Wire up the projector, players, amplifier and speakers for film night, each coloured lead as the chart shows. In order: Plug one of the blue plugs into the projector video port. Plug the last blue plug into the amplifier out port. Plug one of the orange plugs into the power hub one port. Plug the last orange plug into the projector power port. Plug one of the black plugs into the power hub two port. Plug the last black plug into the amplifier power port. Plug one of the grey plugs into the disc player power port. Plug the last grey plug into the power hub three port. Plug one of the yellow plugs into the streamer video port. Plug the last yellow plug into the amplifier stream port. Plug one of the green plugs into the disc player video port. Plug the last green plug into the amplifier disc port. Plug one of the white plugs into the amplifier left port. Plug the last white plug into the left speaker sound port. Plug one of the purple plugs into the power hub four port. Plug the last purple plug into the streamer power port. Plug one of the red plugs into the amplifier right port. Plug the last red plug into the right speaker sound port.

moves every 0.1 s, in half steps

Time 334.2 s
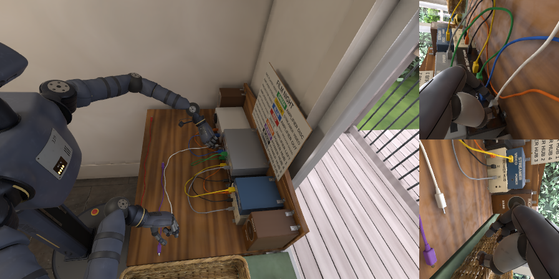C547 R485693304537577449582497557016t515525624i515569625m506544574r490540566l479539559e450643235 L527707428564577507489500599000t515464624i516442626m506455563r490457556l478458551e423644464

L506498501
hold
hold
hold
L501500502t501486496
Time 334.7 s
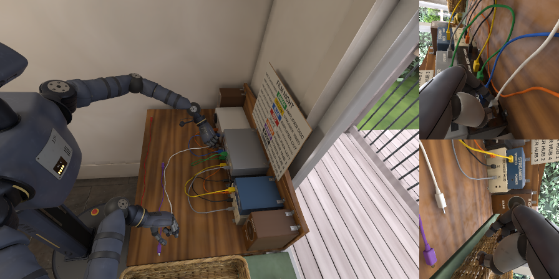C547 R485693304537577449582497557016t515525624i515569625m506544574r490540566l479539559e450643235 L528707428564577507489500599000t515464624i516442626m506455563r490457556l478458551e423644464

L506500501
L507502499
L510500500
L512500503e511498491
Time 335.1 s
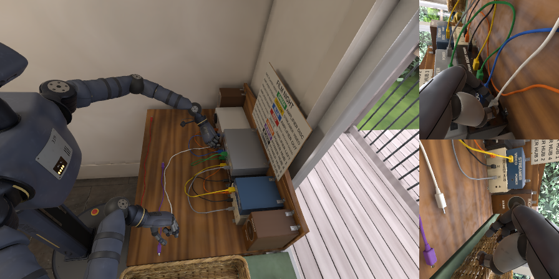C547 R485693304537577449582497557016t515525624i515569625m506544574r490540566l479539559e450643235 L529707428564577507489500599000t515464625i516442626m506455563r490457556l478458551e425645463

L515498503t501484494i502515494e513498490
Lt501482493i503518493e508500494
Lt501479492i504520492
Lt500477491i504523490
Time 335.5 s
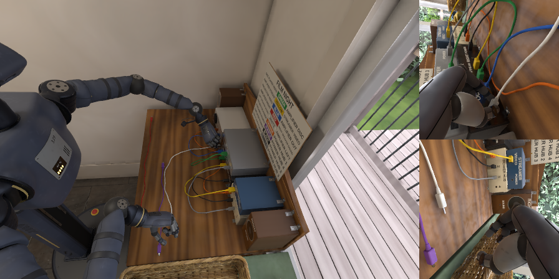C547 R485693304538577449582497557016t515525624i515569625m506544574r490540566l479539559e450643235 L530707428564577507490500599000t516463624i519442626m506455563r490457556l478458551e426644462

Lt501475489i504526488
Lt501473488i502528486
hold
hold
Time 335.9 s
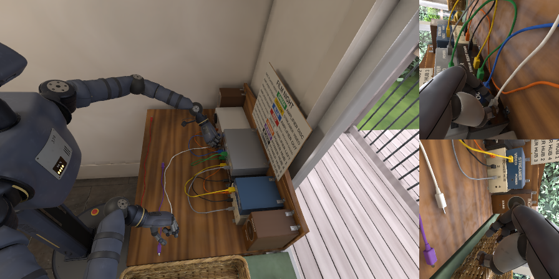C547 R485693304538577449582497557016t515525624i515569625m506544574r490540566l479539559e450643235 L530707428564577507489500599000t515463624i516442626m506455563r490457556l478458551e426644462

hold
L508500501t504466483i507535481
L512500503t505464481i508536479
L517498505t504464481i508537479
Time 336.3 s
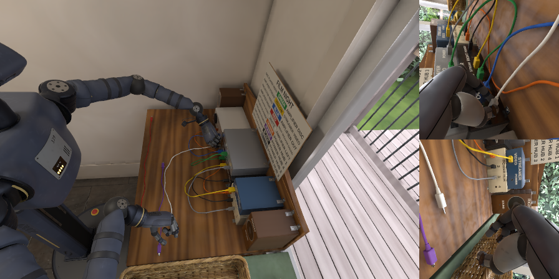C547 R485693304538577449582497557016t515525624i515569625m506544574r490540566l479539559e450643235 L530707428563577507490500599000t516462624i516442626m506455563r490457556l478458551e426644461

L519498505
L522498505
L523500507
hold
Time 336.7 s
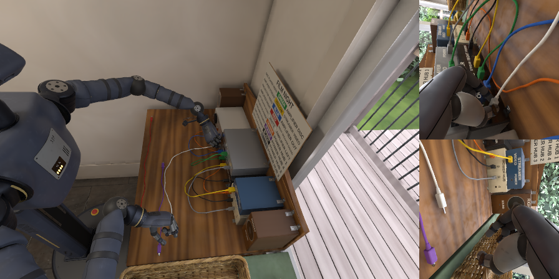C547 R485693304538577449582497557016t515525624i515569625m506544574r490540566l479539559e450643235 L531707429563577506490500600000t517462624i516442626m506455563r490457556l478458551e428645460

L521500507
L521500507
hold
L519500505t502472487i505529486
L511498501t500490497i501511497
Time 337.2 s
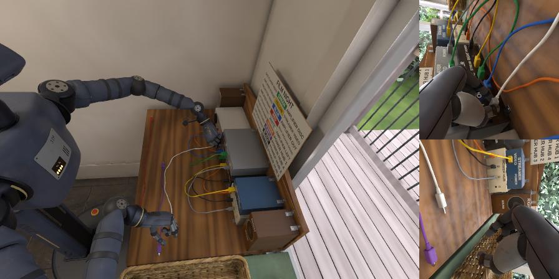C547 R485693304538577449582497557016t515525624i515569625m506544574r490540566l479539559e450643235 L531706429563577506490500600000t518462624i516442626m506455563r490457556l478458551e428645460

L506498498t500501500i500499500
L505498496t499502500i499498500
L503498498t499503500i500497500
L492500496t499503499i500496499
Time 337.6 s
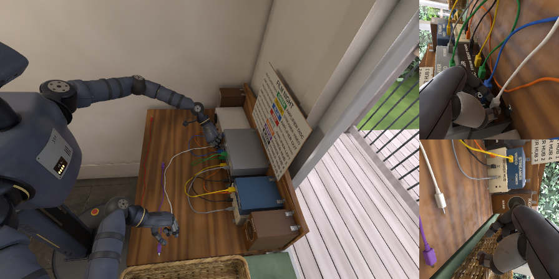C547 R485693304537577449582497556016t515525624i515569625m506544574r490540566l479539559e450643235 L532706428564577507489500599005t518467625i516439626m506455563r490457556l478458551e427644461

L478500495t498505499i500496499m500502503r500502504l500502503
L469502494t497504499m500501503l500501503
L469504496i499499500m500501507r500502507l501502505e479490519
L480502498t499501500m500500504r500500504l501501503
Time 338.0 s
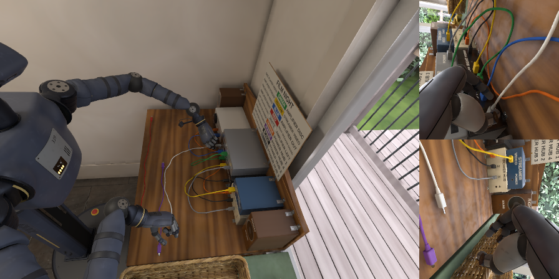C547 R485693304537577449582497557016t515525624i515569625m506544574r490540566l479539559e450643235 L526707427564577507489500599010t515471624i515436625m506457568r490459561l478460555e423643464

Lt500500501r500500502
L500500500m500500502r500500502l500500502
hold
Lt500499500m500500502r500500502
Lm500500502r500500502l500500502
Lt500494500i500505500m500500504l501501502
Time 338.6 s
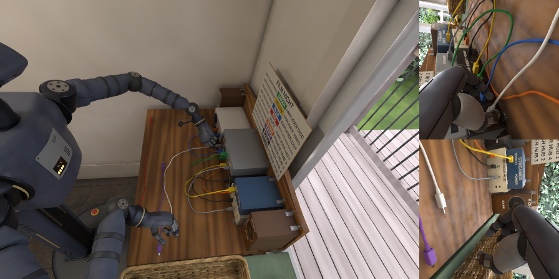C547 R485693304537577449582497557016t515525624i515569625m506544574r490540566l479539559e450643235 L526707427564577507489500599009t515470625i515436625m507457571r490459565l478460559e422643465

L500502500
L501504502t500495500i501505500
L503504500t501496499i501505499
L503502500t501486495i502514495m500500498r500500498l500499498
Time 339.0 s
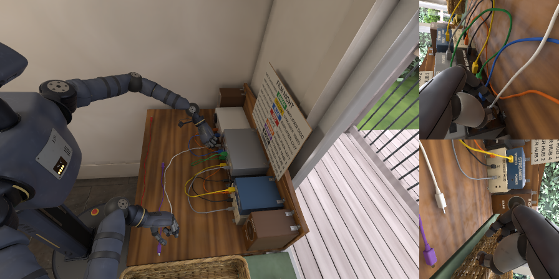C547 R485693304537577449582497557016t515525624i515569625m506544574r490540566l479539559e450643235 L526707427564577507489500599000t515463624i516443625m507457574r490459566l479461560e423643465

Lt500496499i500504499m499500500r500501500l500499500
L503500500t501489496i502509496m500500498r500500498l500500498
Lt502481493i503517493m500500497r500500497l500500497
L506498501t502481492
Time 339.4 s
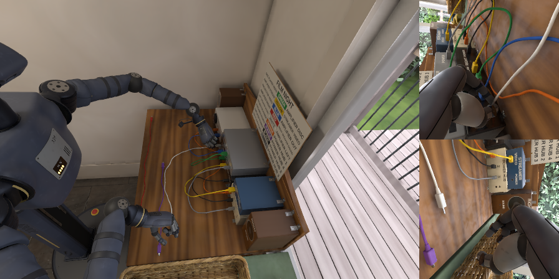C547 R485693304537577449582497557016t515525624i515569625m506544574r490540566l479539559e450643235 L526708428564577507489500599000t516461623i516446624m506457571r490460563l479461557e423644464

L508498501m500500497r500500497l501499498
L512498503t502484494i503515494m500500497r500500497l501499498
L517498505t501486495i502513495m500500497l501499498
L517498505t501487495i502512495m500500497r500499497l500500498
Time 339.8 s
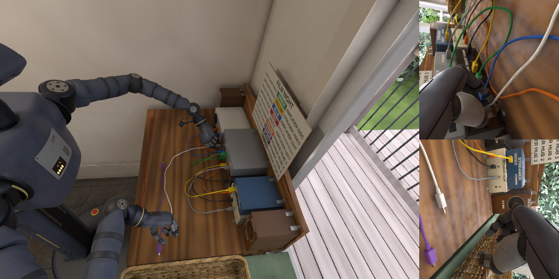C547 R485693304538577449582497557016t515525624i515569625m506544574r490540566l479539559e450643235 L527708428563577506490500599000t517461623i517446624m506456568r490460560l479459554e424644464

L517498505t500489496i501510496m500500497l500500498
Lt499490497i501509497m500500497r500499498l500500498
Lt499490497i501509497m500500497r500499498l500499498
Lt499489496i502510496m500499498
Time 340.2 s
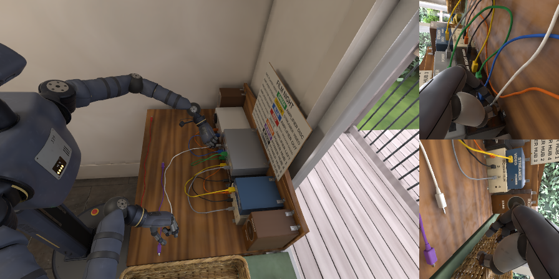C547 R485693304538577449582497557016t515525624i515569625m506544574r490540566l479539559e450643235 L527708428563577506490500599000t518461624i516445625m507456564r490458557l479459551e424644463

L515498503t499490497i502510497m500499498r499499499
L519496505t498491497i501509497r499499499
L524496504
L525498506t497492498i501508497
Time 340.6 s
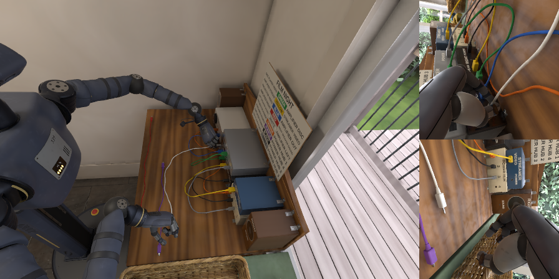C547 R485693304538577449582497557016t515525624i515569625m506544574r490540566l479539559e450643235 L528707428563577506490500600000t520461624i517445625m507455563r490457556l478459551e425644462

L525496509t496494498i500507498
Lt496494498i500506498
L522498508t496495498i500505498
Lt495496499i500504499m500500501r500500501l500500501
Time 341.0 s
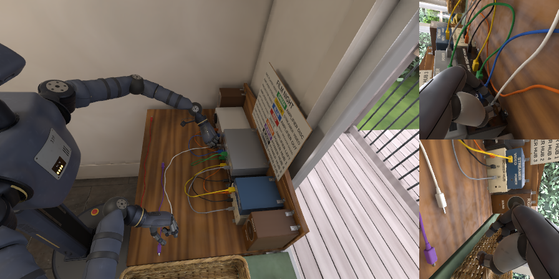C547 R485693304538577449582497557016t515525624i515569625m506544574r490540566l479539559e450643235 L529707428563578506491500600000t520462624i517445625m507455563r490457556l478459551e426645462

L522498508m500500502
L523498510t496491497i501508497
L522498508t497491497i501508497m499500500
L527498509t496493498i500505498m500500499
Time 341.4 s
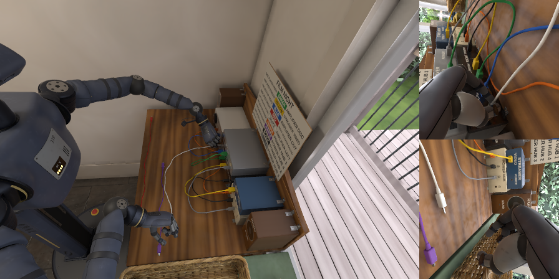C547 R485693304538577449582497557016t515525624i515569625m506544574r490540566l479539559e450643235 L530707428563578506491500600000t520462624i517445624m506455564r490458557l478459552e426645461

L532498511
L534498511t496492497i500507498r500500499l501500499
Lt496490497i501510497
Lt492491497i502513496r500499499l500500499
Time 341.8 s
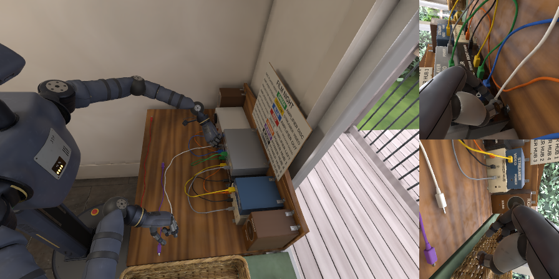C547 R484693304538577449582497557016t515525624i515569625m506544574r490540566l479539559e450643235 L531707429563578506490500600000t526459623i516441626m507455563r490457556l478458551e428645460

Lt491491497i503515495m500500499
L522502505
Li502514495
L525502506t490492498
hold
L525502506t490490497i502516495
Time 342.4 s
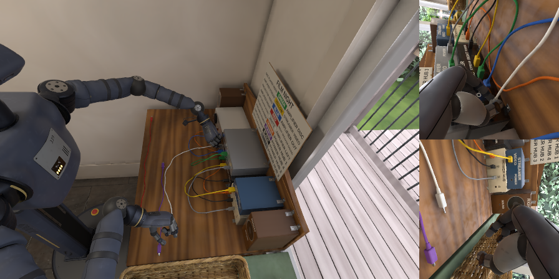C547 R484693304538577449582497557016t515525624i515569625m506544574r490540566l479539559e450643235 L531707429563578506490500600000t527459623i516441626m507455563r490457556l478459551e428645460

hold
hold
Lt490492498i502514495
Lt490494499i502512496e506520488
Lt489495499i501511496e502532486
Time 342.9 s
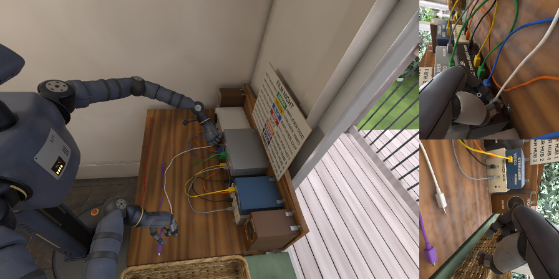C547 R484693304538577449582497557016t515525624i515569625m506544574r490540566l479539559e450643235 L532706429563578506490500600000t528459623i516441626m507455563r490457556l478459551e428646459

L525504506t488496499i501510497e502538483
Li501510497m500500501e501538482
Ll501500501e502536480
Lt489494498i502512496e503536478
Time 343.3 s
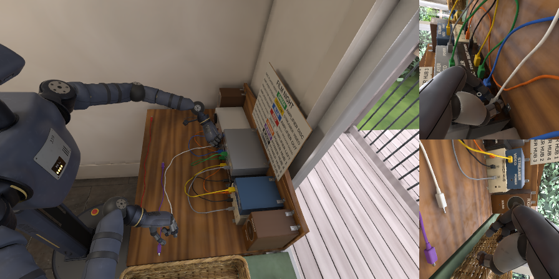C547 R484693304538577449582497557016t515525624i515569625m506544574r490540566l479539559e450643235 L532706429563578506490500600000t527461623i516440626m507455563r490457556l478459551e426653458

Lt489492498i502514496e503536475
Lt498490497i501512496e498536478
Lt500489497i501510497m500500499e498534478
Lt501491497i501508497l500500499e500532477
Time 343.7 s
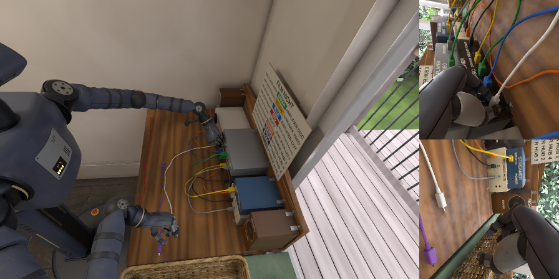C547 R485693304537577449583497556016t515525624i515569625m506544574r490540566l479539559e450643235 L534707429564577506490500600000t520463624i516441626m507455563r490457556l478459551e426661453

L496504501t500497499i501503499m500499500l500500499
L485506497t499501500i500499500m500500501l500500501
L482494494t500502500i500499500l500500501
L484474492t501503500i500497500
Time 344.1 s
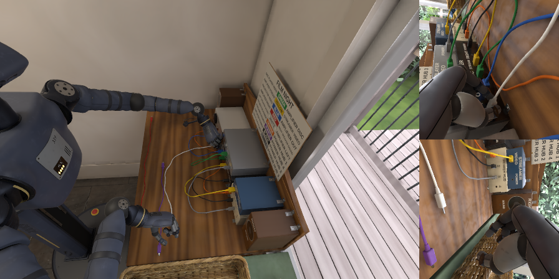C547 R485693304537577449582497557016t515525624i515569625m506544574r490540566l479539559e450643235 L532707429564577507489500599003t519465625i516440626m507455563r490457556l478459552e423664454

R496498498500494500500 L483450488492492503500t501504500i500496500
R496500498500488500500 L478438482483484511500t498508500i499493500m500502503r500500503l500500501
R496500498500484500500 L474438474478478515500t497507500m500502504r500502506l501502505
R493500498500484500500 L474444470478476515500t496504500m500501507r500501503l501501503
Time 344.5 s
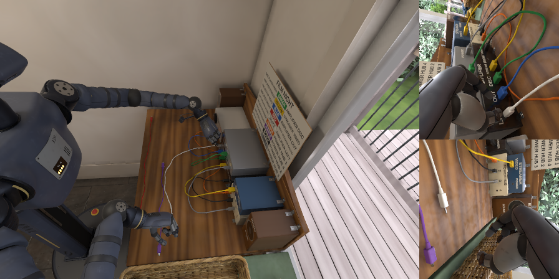C547 R485693304541577452578497562016t515525624i515569625m506544574r490540566l479539559e448642232 L527695425558581505479509597012t518473625i515433626m507457566r490457559l478459553e419661459

R493500498501484502500 L473454463478476517500r500502505l501503504
R493500498501482502500 L470460455478476517500m500499504l501501503
R492500496500482500500 L467466449477476516500m499499503r500502503l501501503
R490500497500484500500 L466474445477474516500r500500502
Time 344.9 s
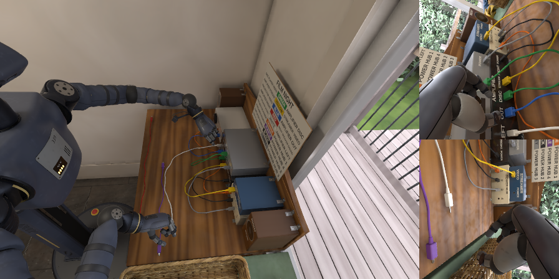C547 R483693304546578457569498572016t515525624i515569625m506544574r490540566l479539559e443640227 L520687416547588501461520590014t515474625i515432626m507457572r490460564l479461558e416659462

R490500497500484500500 L466480441475474517500m500500502r500500502l500500501
R490500497500482500500 L463484437475476517500
R490500497500482500500 L463490435477476516500m500500501l500499501
R489500496500484500500 L464492432477476516500
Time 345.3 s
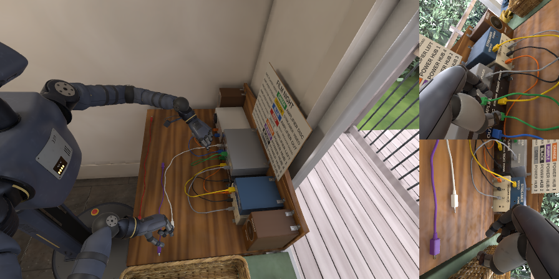C547 R482693304551578464560498580016t515525624i515569625m506544574r490540566l479539559e438638223 L512683402537593493442529576014t515474625i515432626m506457574r490460566l479461559e414660463

R489500496502484499500 L463498427475476517500
R489500496502482499500 L463502427477474516500
R488500497501482502500 L461506426478474517500
R488498497501484502500 L461508426478476517500
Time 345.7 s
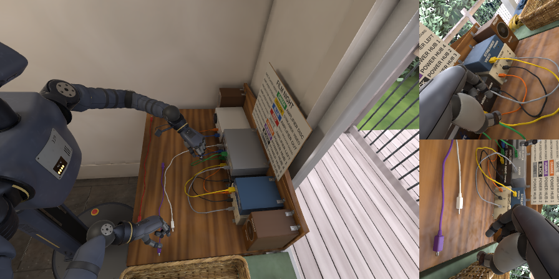C547 R479693303556578471549497587016t515525624i515569625m506544574r490540566l479539559e432636218 L504684386528595483426532559014t515474625i515432626m506457574r490460566l479461560e414666459

R489500499500484500500 L463512427477476516500
R490500497500482500500 L463516427477476516500
R489500496500482500500 L464518429475474517500
R489500496500484500500 L465518431478474517500
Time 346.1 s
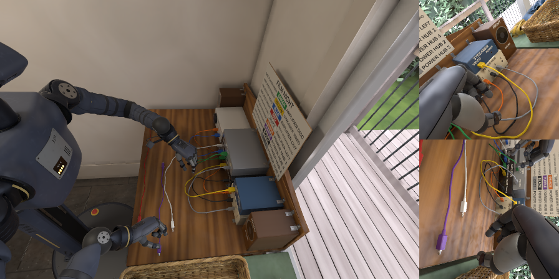C547 R477693303559578478538497593016t515525624i515569625m506544574r490540566l479539559e427633215 L495687370520594471413531539014t515474625i515432626m506457574r490460566l479461560e414677450

R489500496500484500500 L466520432478476517500
R490500497500482500500 L469524435477476516500
R490500497500482500500 L470526440477476516500
R492500496501484502500 L471526441477476516500
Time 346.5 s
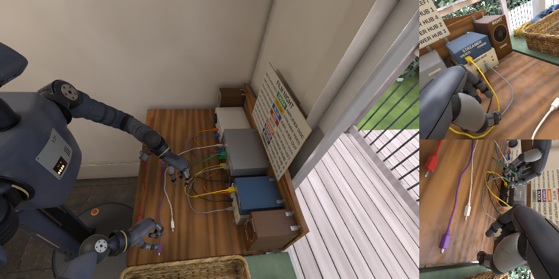C547 R475693302561578486525498597016t515525624i515569625m506544574r490540566l479539559e421631212 L488692356515590459404524517014t515474625i515432626m506457574r490460566l479461560e411688437

R492500496501484502500 L473526447478476517500
R493500498500482500500 L477528452480476516500
R493500498500482500500 L480526459478476515500
R494500499500484500500 L481526464477476516500
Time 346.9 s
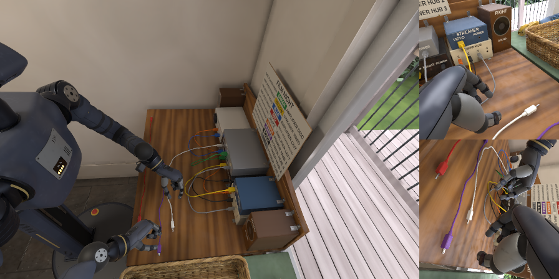C547 R473693302562578494513497599016t515525624i515569625m506544574r490540566l479539559e417629210 L483697345513584447401513496014t515474625i515432626m506457574r490460566l479461560e404696424

R496500498500486500500 L486524473478478515500
R498500497500486500500 L489522480484480512500e474516467
R499500498 L493520485491488507500e486508486
R498498501500496500500 L494520489495496504500e494502502
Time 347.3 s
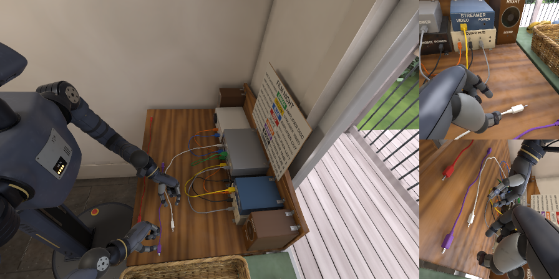C547 R473693302563578500504497600016t515525624i515569625m506544574r490540566l479539559e414628209 L481702340514578439402503482014t515474625i515432626m506457574r490460566l479461560e399700417

L496514495e498500507
Le500500503
hold
hold
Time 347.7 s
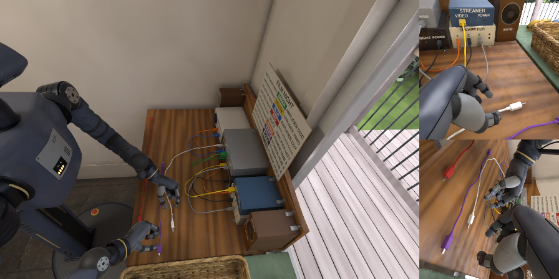C547 R473693302563578500503497600016t515525624i515569625m506544574r490540566l479539559e414628209 L480703339513578438402502481014t515474625i515432626m506457574r490460566l479461560e398700418

R500500500 L504508486500498500500t500498499i500502499
L509518470t500494499i500507499e514498486
L512526454t500499500i500501500e526494487
L514530450t500493498i501507498m500500499r500500499l500500499e521498475
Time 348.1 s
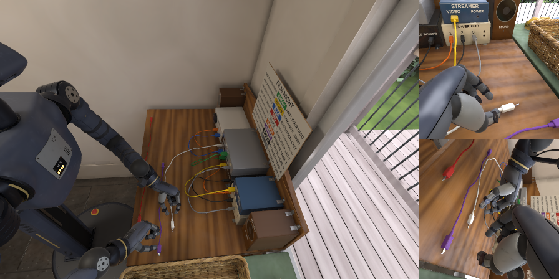C547 R473693302563578500503497600016t515525624i515569625m506544574r490540566l479539559e414628209 L482708332514578439402502481009t515470624i515436625m506457574r490460566l479461559e401700415

L511532456t500501500i500499500m500500501r500500501l500501500e508504468
L507530467500498497500r500500501e500504474
L503524482i499497501m500500501l500500501e496504485
L501518494500500500500
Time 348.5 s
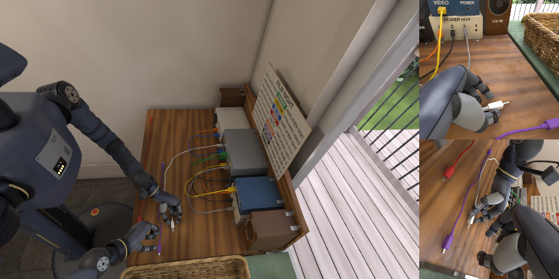C547 R473693302563578500503497600016t515525624i515569625m506544574r490540566l479539559e414628209 L484714326515578439402503480010t515471624i515435625m506457575r490460567l478461560e402701410

L502508499
hold
Lt499501500
Lr500500499
Lt498497500i500504500
Lt499497500i500505500
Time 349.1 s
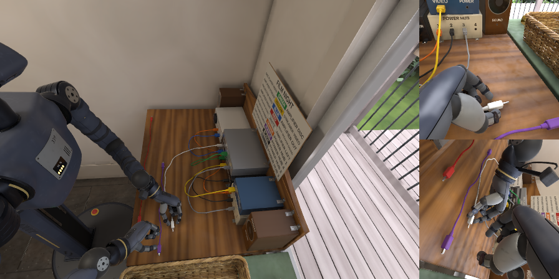C547 R473693302563578500503497600016t515525624i515569625m506544574r490540566l479539559e414628209 L484714326515578439402503480010t516471624i515436625m506457575r490460566l478461560e402701410

Li501505500
Lt499496500i501505500
Li501505500
Lt499496500i500505500
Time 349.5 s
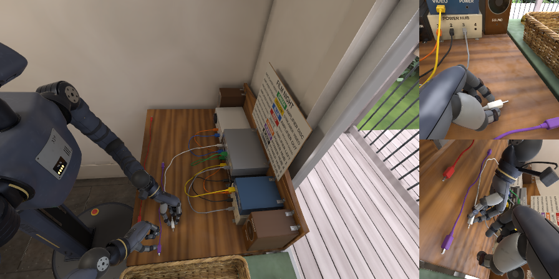C547 R473693302563578500503497600016t515525624i515569625m506544574r490540566l479539559e414628209 L484714326515578439402503480003t516468624i516442626m506457575r490460566l478461560e402701410

Lt499498500
Lt499491497i501509496m500500498r500500499l501500499
Lt501481493i504519492m500500497r500500497l501500497
Lt502473489i505525488m500500497
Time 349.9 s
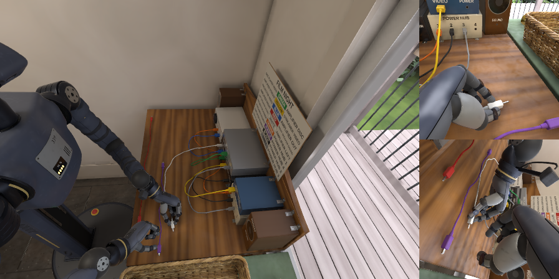C547 R473693302563578500503497600016t515525624i515569625m506544574r490540566l479539559e414628209 L484714326515578439402503480001t517467624i518445625m506457573r490460565l479461559e402701410

Li503524488m500500497r500500497l501500497
Li502525487m500500497r500500497l501500497
Lm500500497
Lm500500497r500500497l500500498
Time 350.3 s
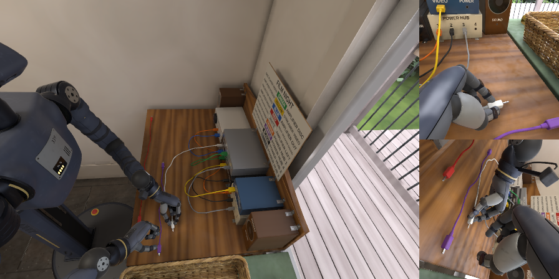C547 R473693302563578500503497600016t515525624i515569625m506544574r490540566l479539559e414628209 L484714326515578439402503480000t517466624i516445625m506457569r490460561l479461555e402701410

Li505524488m500500497l500500498
Lm500500497r500499497l500500498
hold
L498498501m500500497l500499498
L500486503r499499499
